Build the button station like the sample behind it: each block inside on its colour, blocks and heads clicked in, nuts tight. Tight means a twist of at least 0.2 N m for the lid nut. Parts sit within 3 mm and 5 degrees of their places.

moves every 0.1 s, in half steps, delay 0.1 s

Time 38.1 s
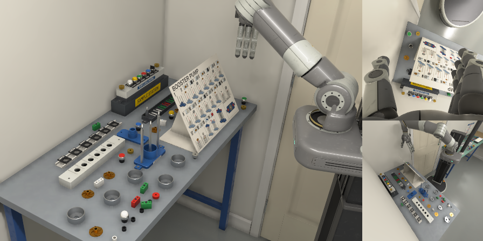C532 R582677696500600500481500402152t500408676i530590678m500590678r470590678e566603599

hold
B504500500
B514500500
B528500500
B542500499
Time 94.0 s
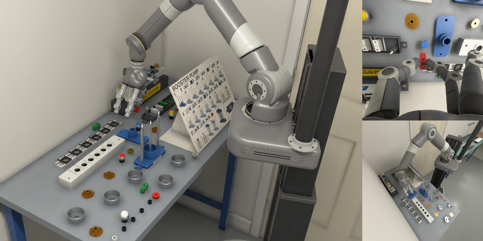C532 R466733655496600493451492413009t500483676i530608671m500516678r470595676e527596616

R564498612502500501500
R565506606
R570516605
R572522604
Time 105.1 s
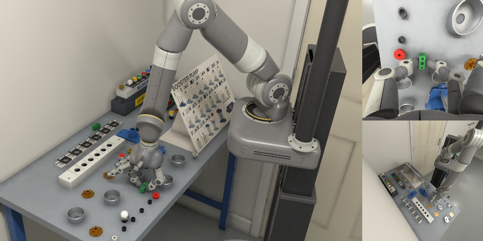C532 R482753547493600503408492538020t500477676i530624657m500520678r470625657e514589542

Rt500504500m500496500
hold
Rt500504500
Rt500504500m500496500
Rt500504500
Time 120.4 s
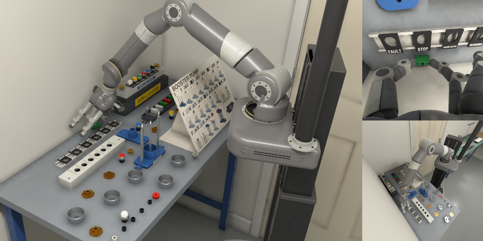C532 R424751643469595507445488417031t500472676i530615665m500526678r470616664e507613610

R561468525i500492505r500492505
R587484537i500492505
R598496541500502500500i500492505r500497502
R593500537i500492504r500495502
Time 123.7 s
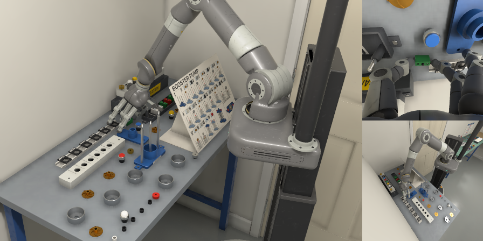C532 R458754657470595508444489418042t500466676i530601673m500532678r470602673e527605625

Ri500515490r500516489
Ri500512491r500512490
Ri500508493r500508493
Ri500506495
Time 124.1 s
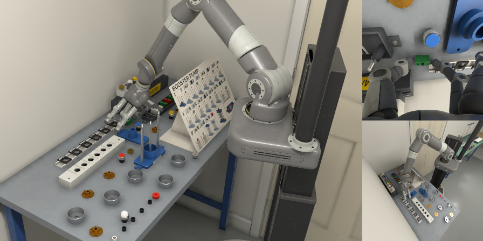C532 R458754657470595508444489418044t500465676i530620661m500532678r470621660e527605625

R500498500
R500494500
R500486500r500501499
R501480498
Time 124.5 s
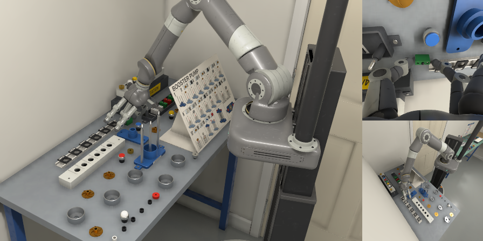C532 R458753657469595508444489418044t500465676i530625657m500532678r470624657e527605625

R501480498
R500484500
R500490500
hold
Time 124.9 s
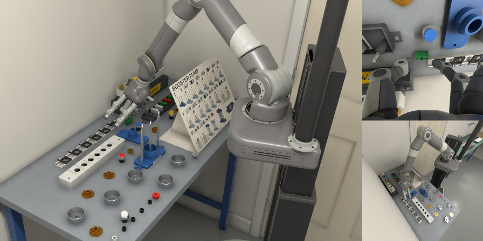C532 R458749657469595508444489418044t500465676i530625657m500532678r470624657e528602624

hold
R500500500
R500496500t500505500m500496500
R500482500500502500500t500511500m500489500
R503466499500506500500t500503499i500498501m500496499r500499501
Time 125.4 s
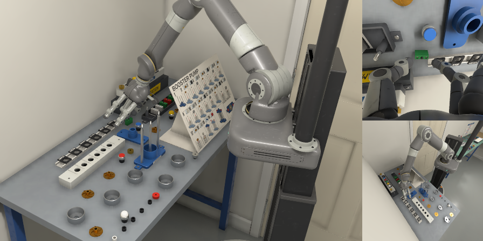C532 R458748657470595508443489418040t500467676i530625657m500531678r470624657e528601624

R506464495498524499500t500503500i500499500m500498500r500501500
R507470492498544499500t500502500i500501500m500499500
R507478490499558497500t500504499i500500501m500495499r500499501
R509482490499564497500t500503500i500501500m500498500r500499501e441482400
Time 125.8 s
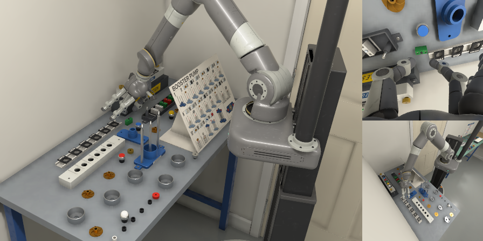C532 R459741656472595514426488434030t500472676i530624657m500526678r470625656e527595616

R511482491497568497500t500504500m500496500e440490398
R509480490497568497500t500502500i500499500m500498500r500499501e445498399
R509480492499570497500t500502500i500500499m500498500r500500499e447506402
R509482490499572497500t500502500i500499500m500498500r500499500
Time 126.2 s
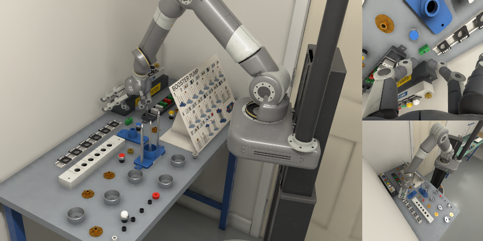C532 R462737654483596523403488479023t500476676i530623658m500522677r470624658e515592595

R507482492499574497500t500505498i500496503m500493498r500496504
R508482494497576497500t500501500i500501500m500499500r500501500
R506480494496576499500t500504499i500499501m500495499r500498502
R508482496498574499500t500498501i500503498m500503502r500502498
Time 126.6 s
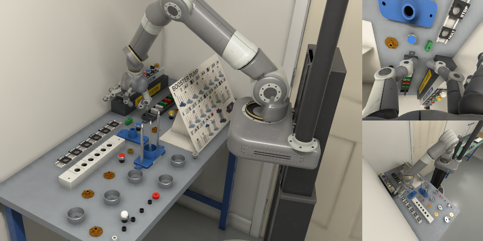C532 R464732653499597526407489536016t500478675i530623658m500518677r470623659e506596577

R505484497498574499500i500501499
R503486497497574501500
R503488499497574501500
R504488501497574501500m500501500
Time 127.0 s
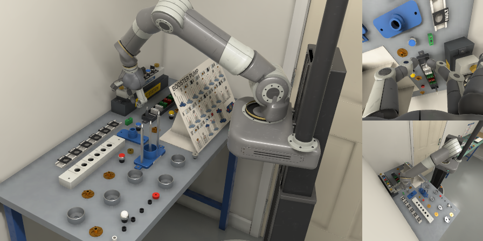C532 R465729652511597521442489581020t500477676i530624657m500520678r470624657e500604568

R502494501497574501500
R501504503497574503500
R501512504499574504500e476548509
R498516506499576504500
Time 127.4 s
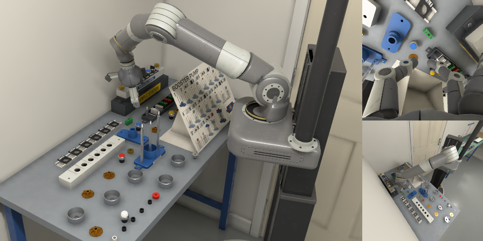C532 R466728652519598510495490599021t500477676i530624657m500521678r470625657e495612568

R496518505499574502500
R498518508501574503500
R496518507501574504500
R496518507501574504500
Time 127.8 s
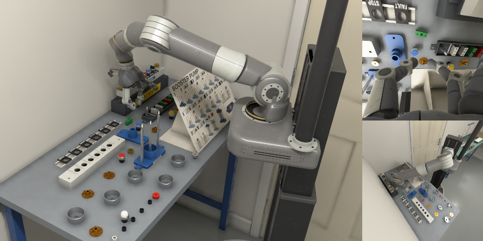C532 R465732653520598499551490585021t500477676i530624657m500521678r470625657e490622571

R493518508501574503500
R493518510501574503500
R493518510503574503500e491538510
R491516510503574503500e490540505
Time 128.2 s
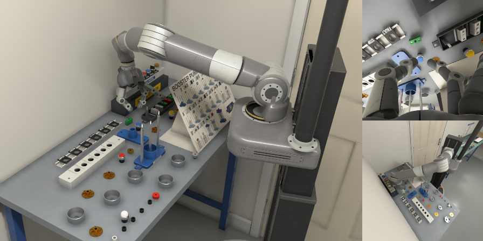C532 R463736654515598491589491544021t500477676i530624657m500521678r470625657e488630576

R489518507503574503500
R489518509504574501500
R490516512502570501500
R491514510502566501500
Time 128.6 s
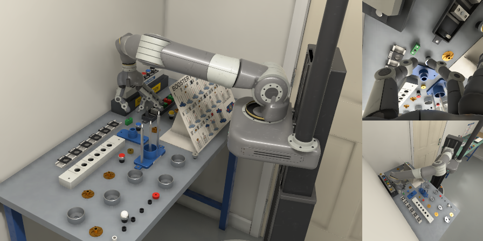C532 R461740656507599487599491488021t500477676i530624657m500521678r470625657e486638577

R493516508504558501500
R494518506502546501500
R492520504502534501500
R496520505502524501500
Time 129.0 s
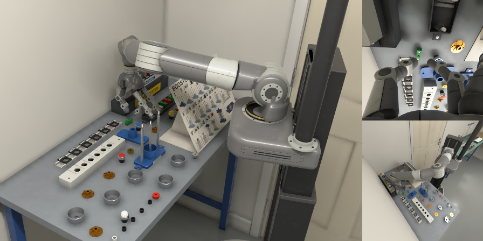C532 R459744658502599487586492450021t500477676i530624657m500521678r470625657e485644577

R499514502500514500500
R500506500500506500500
hold
hold
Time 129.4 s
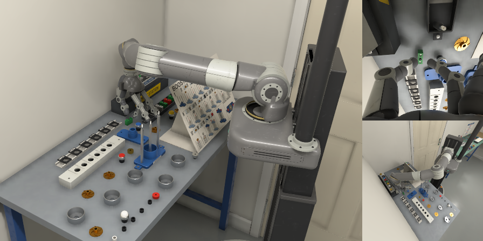C532 R458746658500599487581492442021t500477676i530624657m500521678r470625657e485647577

R500500500
R497506501
R496516501e499520497
R496522499e498522499
R498524499
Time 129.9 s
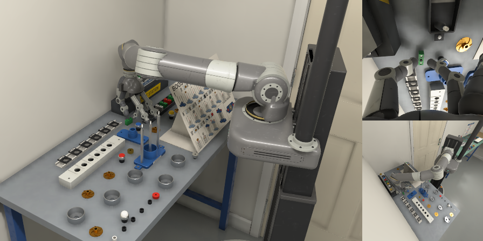C532 R458749658501599487581492442021t500477676i530624657m500521678r470625657e485649577

R500520500
R500516500
R500510500
R500506500
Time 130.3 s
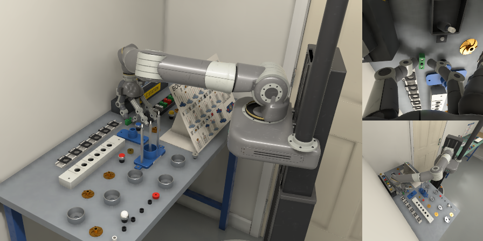C532 R458753658501599487581492442021t500477676i530624657m500521678r470625657e485652578

hold
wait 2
Rt500504500m500494500
hold
Rt500505500m500494500
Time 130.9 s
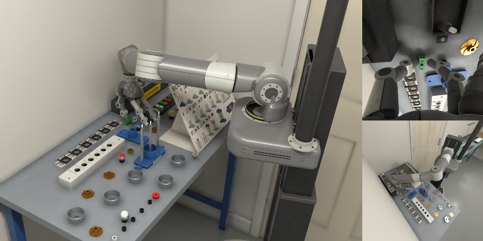C532 R458753658500599487581492442019t500477676i530624657m500520678r470625657e485653578

Rt500505500m500494499
Rt500499500m500499499
Rt500502499i500499501m500495498r500498501
Rt500505498i500493506m500490496r500494505
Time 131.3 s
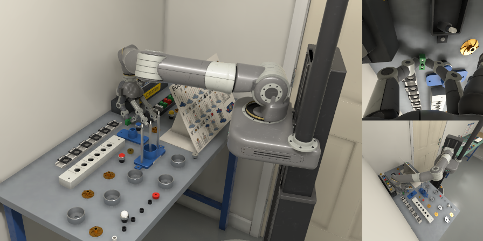C532 R458753658500599487581492442011t500481676i530624657m500515679r470625657e485653578

Rt500508497m500488495r500493506
R502490501i500492506m500489496r500492506
R502472501t500508497i500492506r500492506
R505458506500490500500i500492506r500492506
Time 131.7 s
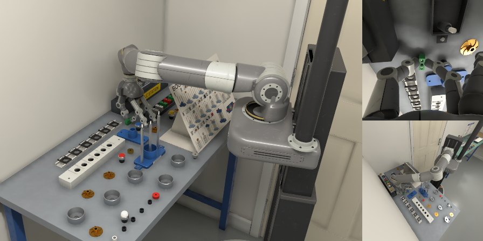C532 R458753658500599487581492442009t500481676i530618663m500514678r470618663e485652578

R511452512500470500500i500492505r500492505
R519456520500452500500i500492505r500492505
R525460527500436500500i500492505r500492505
R529462528501428498500i500492505r500492505
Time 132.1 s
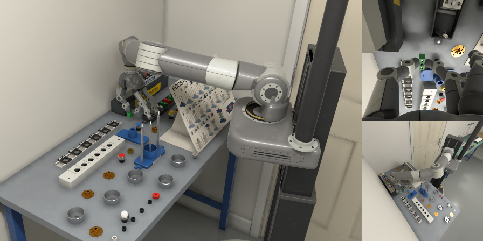C532 R460743661503599488591493460009t500481675i530608670m500514678r470608669e486644579

R530464530501426498500i500492504r500492504e511464520
R529466528500426500500r500493503e512462516
R533470527500426500500e512460514
R535476528500424500500i500496502r500497502
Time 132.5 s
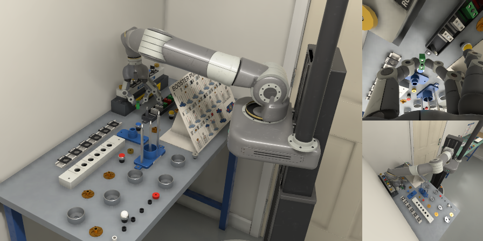C532 R467735667509599491599492515009t500481675i530598675m500514678r470598675e488635584

R536484526501424498500
R534486525501426498500
R537488524501426498500
R537490524500424500500
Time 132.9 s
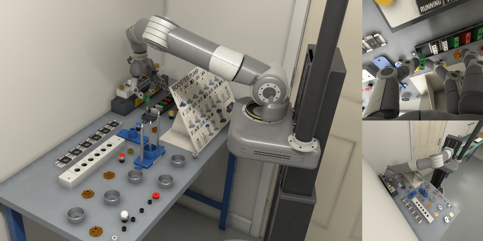C532 R475731674512599498575492566009t500481675i530595676m500514678r470595676e492626587

R537490524500426500500
R538488525500426500500e523458513
R538488525500424500500
R538488526501426498500
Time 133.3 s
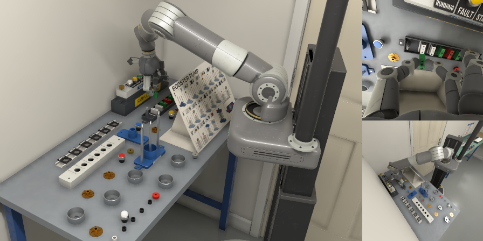C532 R483729679511599505526493596009t500481675i530594677m500514678r470595677e497616590

R536488526501426498500
R536490526500426500500
R536494526500426500500
R535498528500426500500
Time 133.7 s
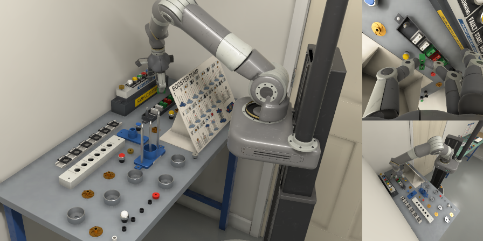C532 R491727685507599510470492595009t500482675i530594677m500514678r470595677e505606596

R535500530500424500500
R532506531500426500500
R530514532500426500500e549486553
R527518534502426501500e548494555
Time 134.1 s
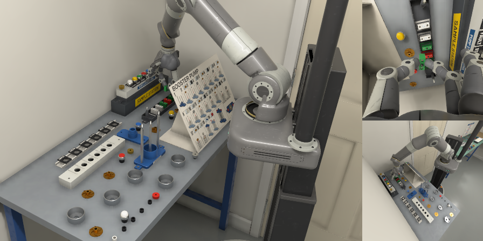C532 R498727691500599512423492563009t500482675i530594677m500514678r470595677e516598607

R526520537502424501500
R525520539500424500500
R523520541500426500500
R519522541500426500500
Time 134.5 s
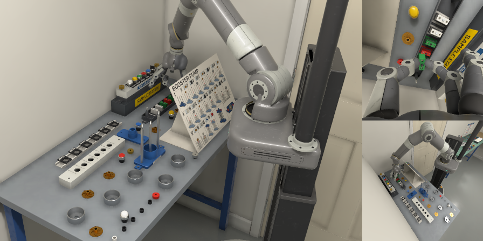C532 R504731700494599511401492510009t500482675i530594677m500514678r470595677e528598620

R515522545500426500500
R514520548499426502500
R512522548499426502500
R510522547502428501500e532548552
